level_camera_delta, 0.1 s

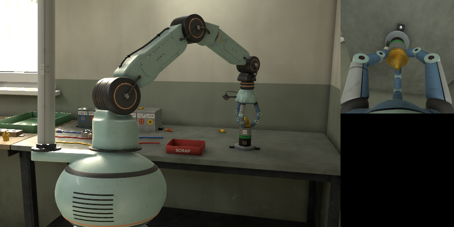R 325 310 1507, 0 100 0, 54 0 84, 41, tips 0 -28 146, 26 13 145, -24 16 145. Base. Camera 422, 0 17 98, 100 0 0

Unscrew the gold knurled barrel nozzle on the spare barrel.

R501499501500449500485t500526487i468483481m530481481 B500500500
